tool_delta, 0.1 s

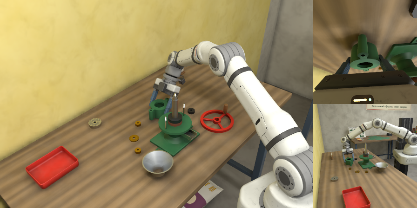R -16 847 1093, -38 82 -43, 74 -1 -68, 80. Base. Camera 1709, -2 60 80, 100 3 0

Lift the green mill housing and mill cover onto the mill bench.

R506501506500500500490 B500500500
